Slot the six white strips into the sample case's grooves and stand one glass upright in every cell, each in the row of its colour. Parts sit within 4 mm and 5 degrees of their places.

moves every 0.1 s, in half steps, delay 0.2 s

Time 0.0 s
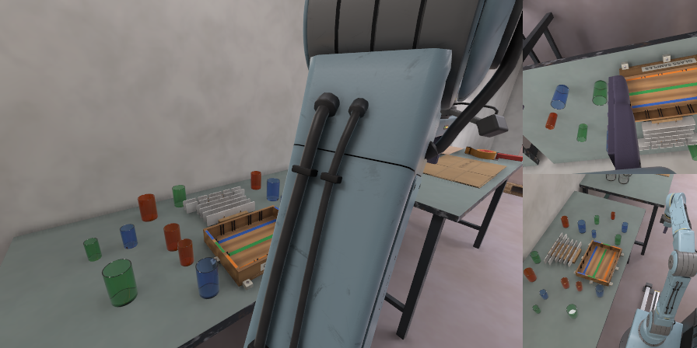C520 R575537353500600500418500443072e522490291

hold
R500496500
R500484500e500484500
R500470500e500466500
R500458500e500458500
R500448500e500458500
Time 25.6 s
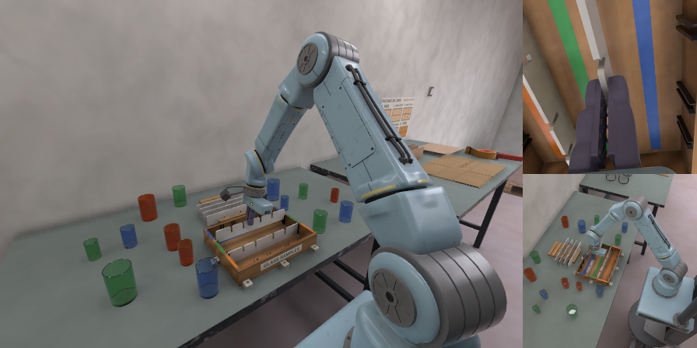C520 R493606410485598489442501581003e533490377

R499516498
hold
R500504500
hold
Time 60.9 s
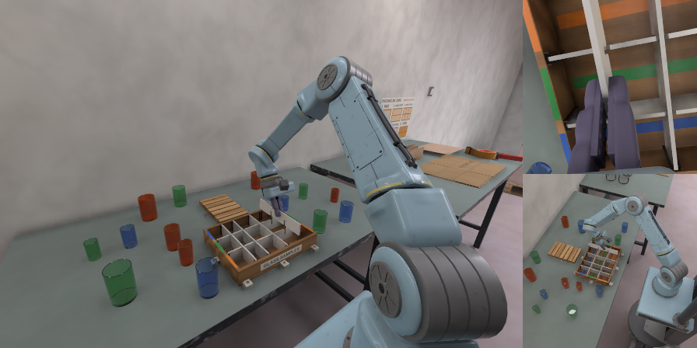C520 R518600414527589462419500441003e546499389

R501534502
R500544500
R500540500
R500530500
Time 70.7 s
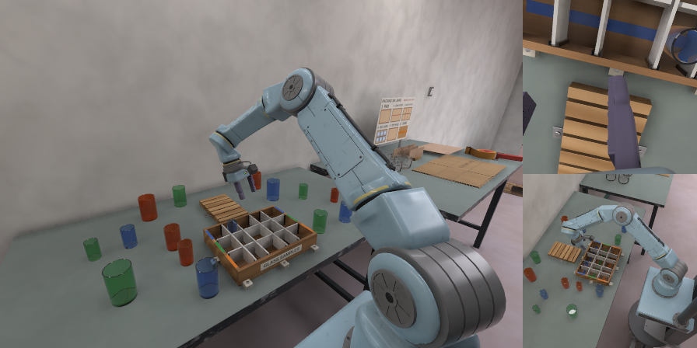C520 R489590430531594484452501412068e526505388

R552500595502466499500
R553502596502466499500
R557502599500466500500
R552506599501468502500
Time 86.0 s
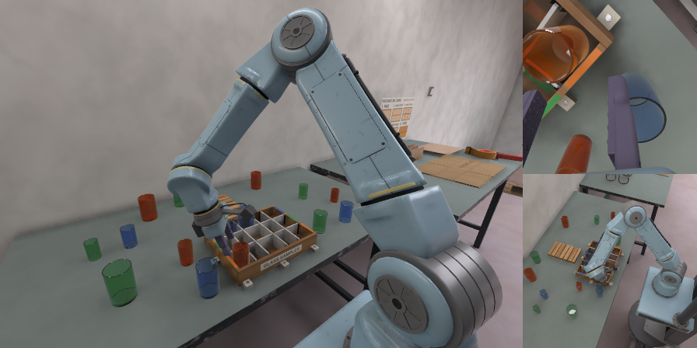C520 R481594361535594500500500400052e518485365

R476512476
hold
hold
hold
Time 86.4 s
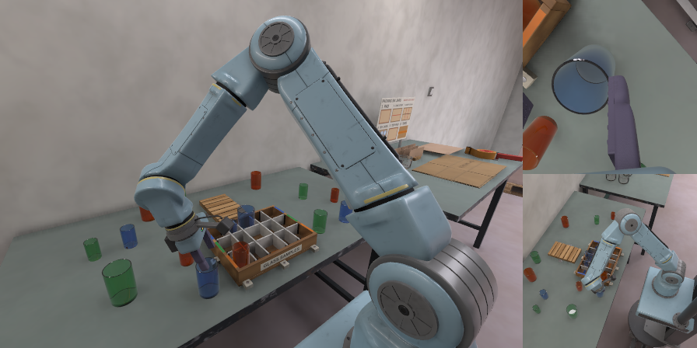C520 R471595352535594501502500400064e510488363

R500500500
R500502500
R500514500
R498526501
R498530501
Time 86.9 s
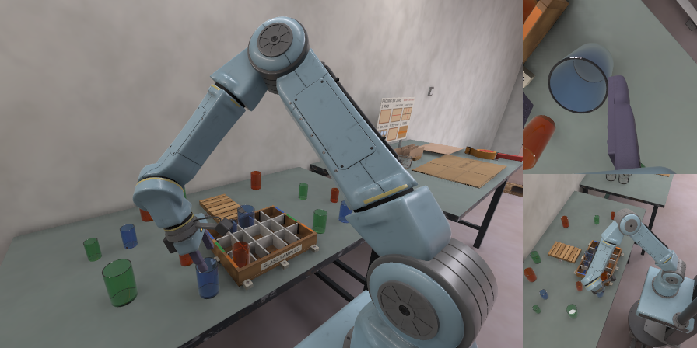C520 R471596352535594501502500400064e509488363

R499528503
R499526503
R499522503
R501514502
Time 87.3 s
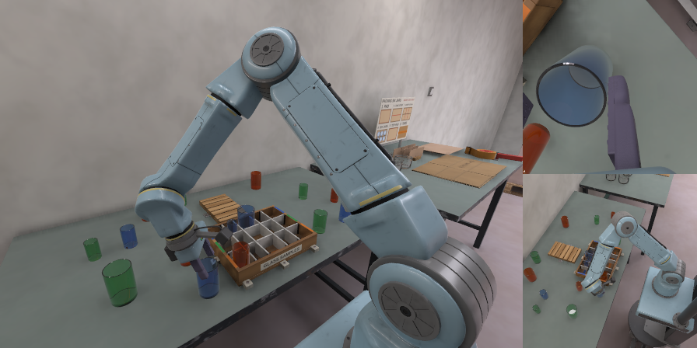C520 R471602352535594501502500400064e506492364

hold
hold
R500498500500500500460
R500500500500500500460
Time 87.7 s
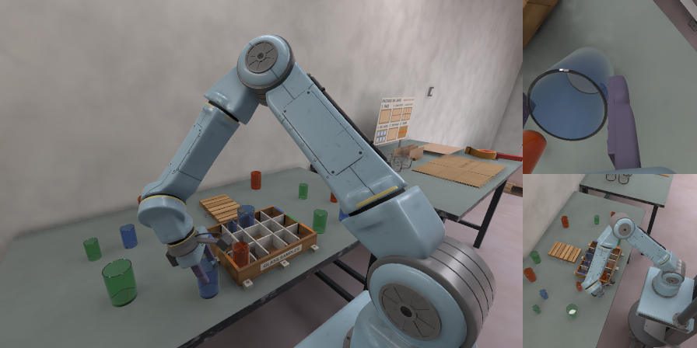C520 R471605352535594501502500400064e505494365

R498500501500500500460
R500500500500500500460
R500500500500500500490
R500500500500500500490
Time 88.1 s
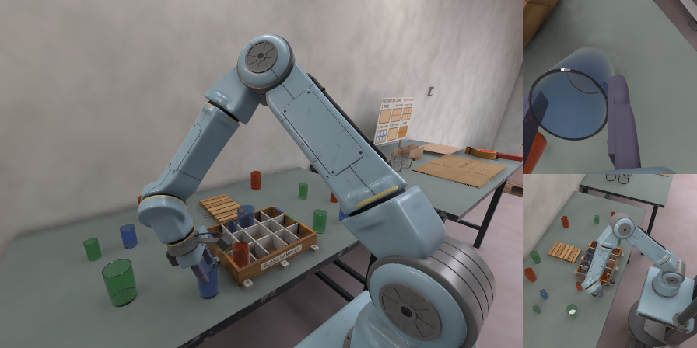C520 R471605352535594501502500400052e505494365

R500496500500500500490
R500482500
R501464502
R504438507e535466488
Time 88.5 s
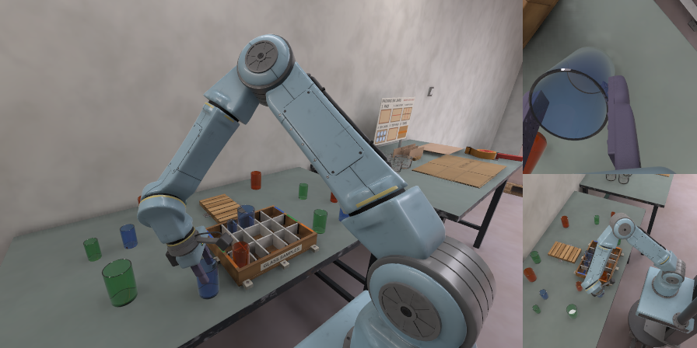C520 R471605352535594501502500400051e505494365

R508418516
R518416529499502498500
R525426543
R534438564500502500500
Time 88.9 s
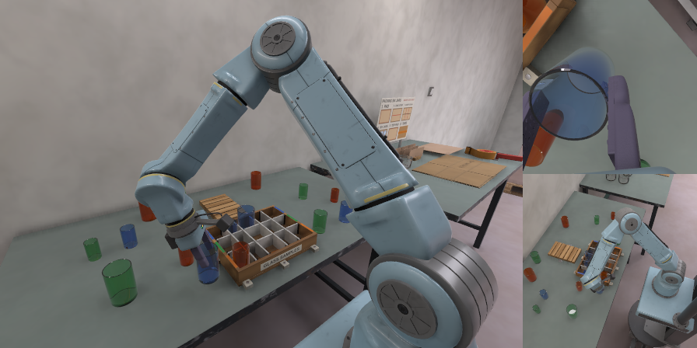C520 R471594354535594501502500400051e512486362

R543448577
R547468584500502500500
R548482590
R550492595502502499500e538504525
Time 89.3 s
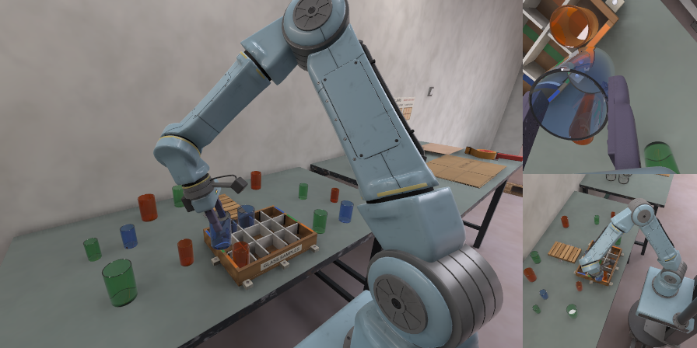C520 R478579365535594500501500400051e525478359

R550498594502502499500
R550500594500502500500
R550500594500502500500
R550502591500504500500
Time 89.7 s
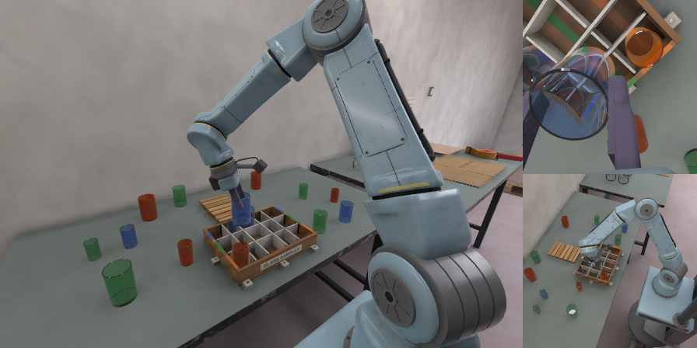C520 R489575385535594500499500400051e534478364

R550504591
R550510591502502499500
R548518590e522532542
R543534581500502500500
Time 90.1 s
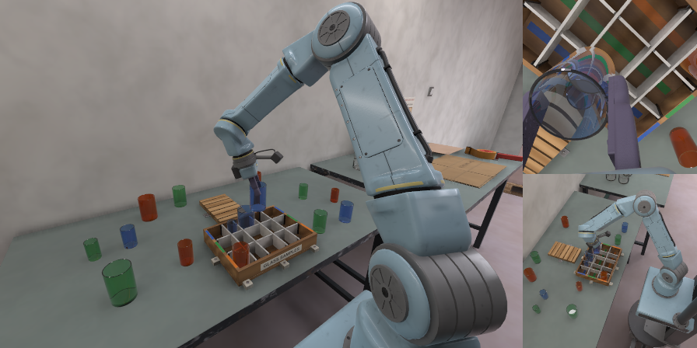C520 R501576408535594498497499400051e540482370

R537548571
R521548543
R509542520
R503526505
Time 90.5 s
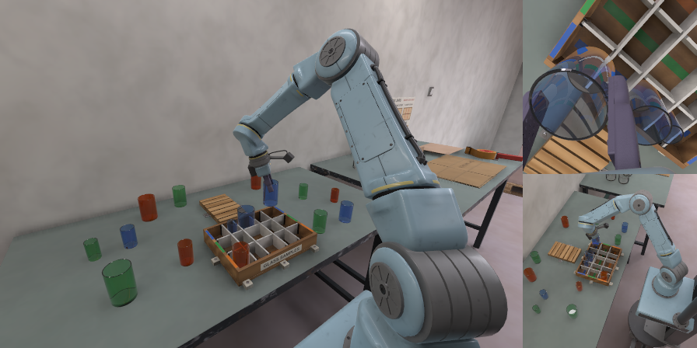C520 R511583426535594497496499400051e543490380

hold
hold
hold
R502512499
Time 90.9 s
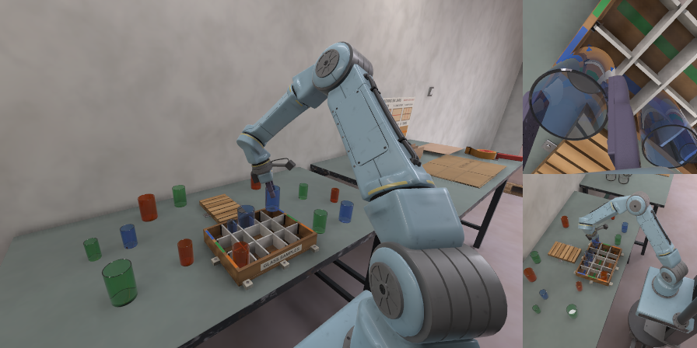C520 R513589428535594498496499400051e543493384

R502524499503500501500
R500530500
R499530498
R500536500
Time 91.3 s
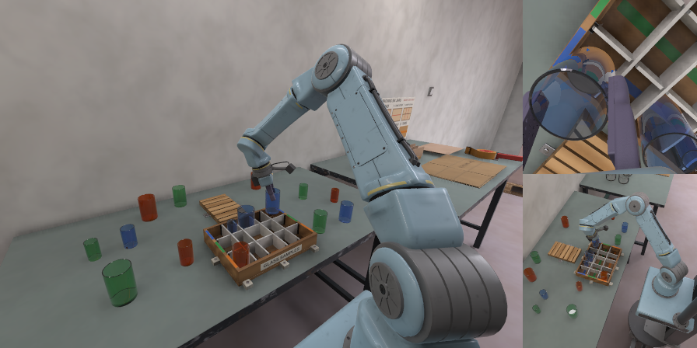C520 R513592428535594499496500400051e543494384

R500542500
R500536500
R500524500
R500512500e505510509
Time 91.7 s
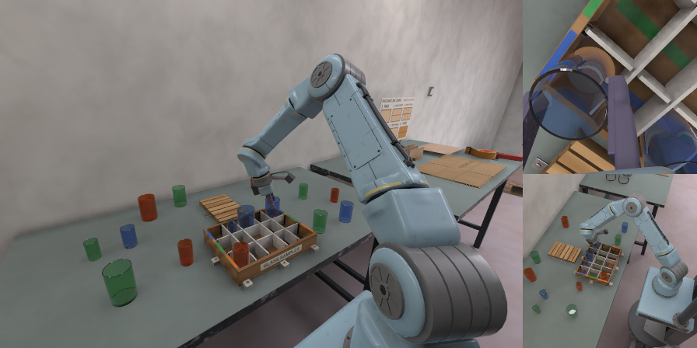C520 R513601428535594499496500400051e542498387

hold
hold
R500502500500500500510
R500502500500500500507
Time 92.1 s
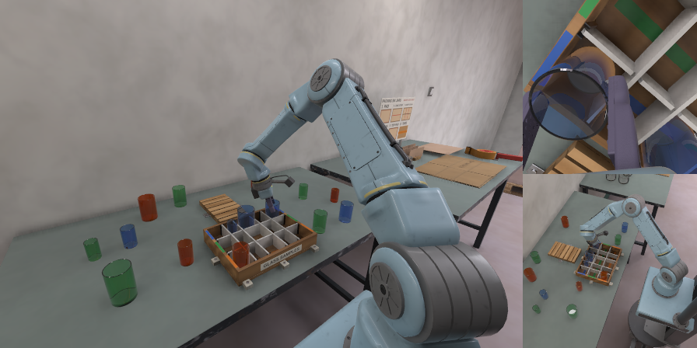C520 R513603428535594499496500400051e542500389

R500500500
hold
R500496500
R499484498
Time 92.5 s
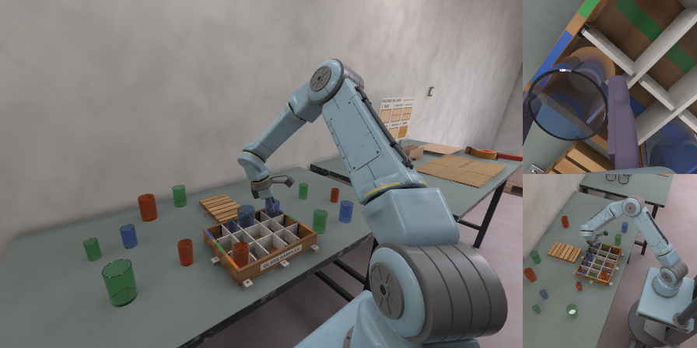C520 R513603428535594499496500400058e542501389

R501470497
R504460503
R508460511500502500500
R522468533
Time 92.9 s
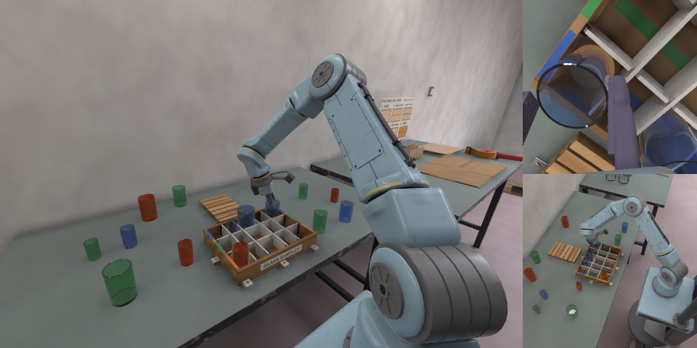C520 R513598428535594499496501400058e542498388

R540476558500502500494
R551486575498504501500
R552492581500504500500
R556496584500504500500e523538531
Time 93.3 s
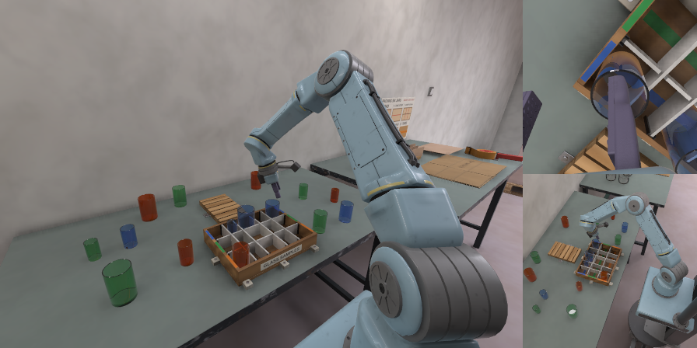C520 R518592435535594499495501400056e545497387

R556498584500504500500e521544532
R556500584500504500500e515548533
R553504583500504500500
R553508583500504500500
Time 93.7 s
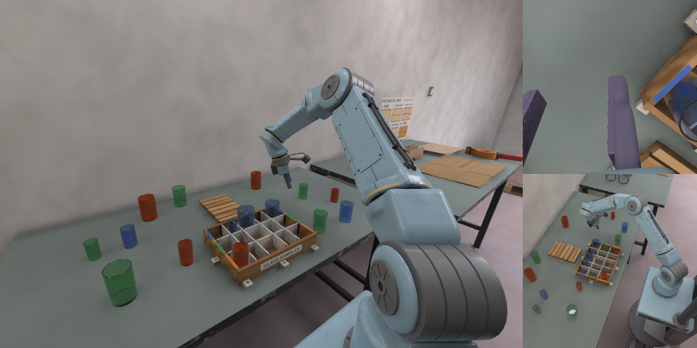C520 R530591453535594497492500400052e550504393

R555510582502504499500
R552516577502504499500
R545524569
R532530551500502500500
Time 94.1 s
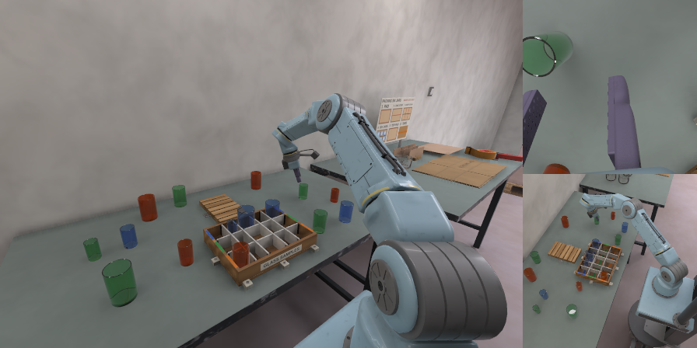C520 R543593473535594496488500401052e551518401

R518532529
R509522513
hold
hold
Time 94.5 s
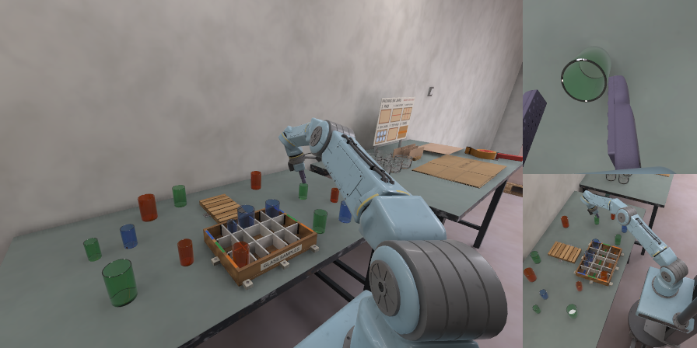C520 R549599483535594495487500401052e549535406

R499512498
R501524497
R502528499
R501528502
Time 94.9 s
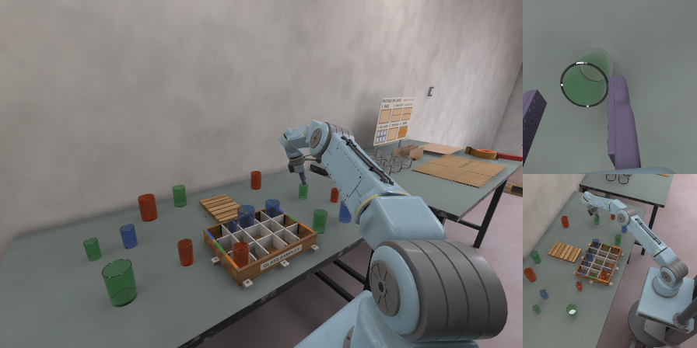C520 R549600483535594496487500401052e549536407

R500526504
R500522504
R501514502
hold
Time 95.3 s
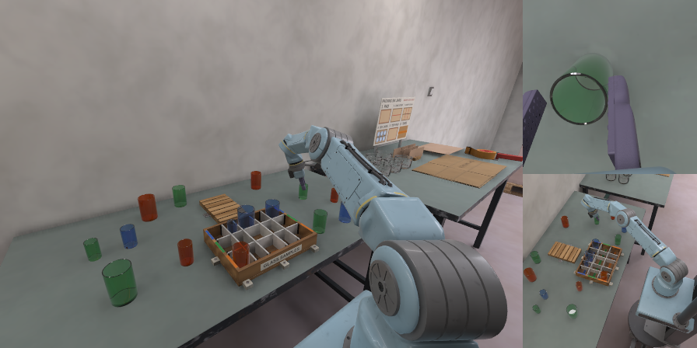C520 R549607483535594495487500401052e549540408

hold
R500500500500500500460
R500500500500500500460
R500500500500500500460
R500498500500500500460
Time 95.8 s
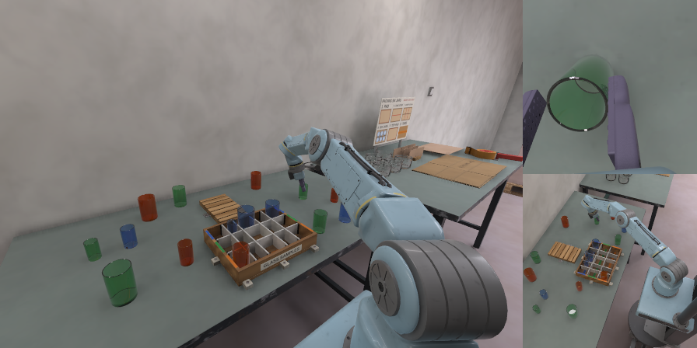C520 R549608483535594495487500401051e549541408

hold
hold
R500498500
R500484500
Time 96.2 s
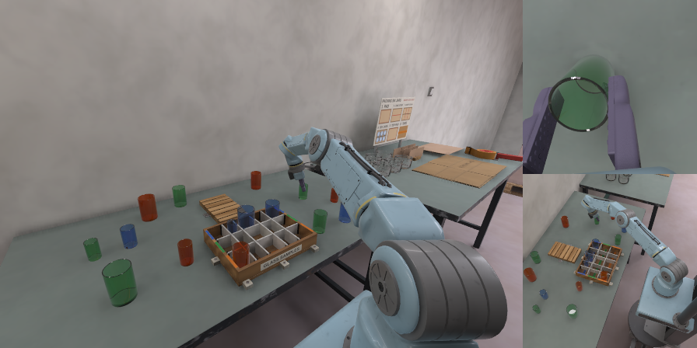C520 R549608483535594495487500401038e549541408

R499464498
R495436491
R490420481500502500500e509434482
R481418465
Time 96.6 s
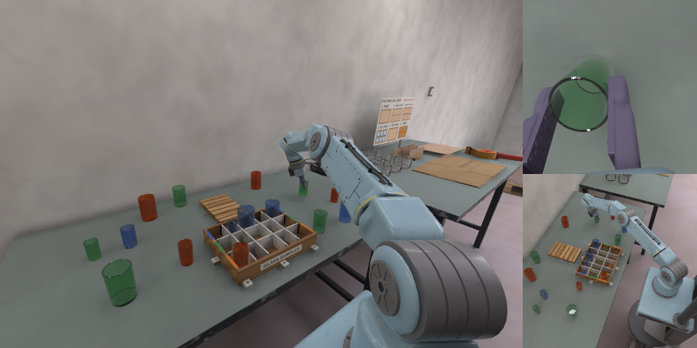C520 R549603483535594495487500401038e549539407

R477432451
R467446438
R461458426500502500500
R456472417
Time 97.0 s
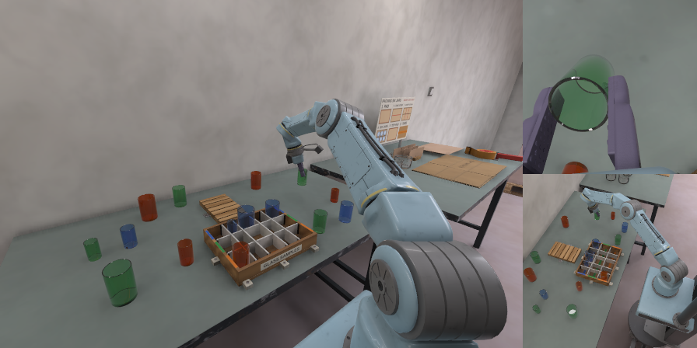C520 R545586474535594495486500401038e551521402

R455482411
R452492405e502438456
R452498405499502498500e499448460
R452500405
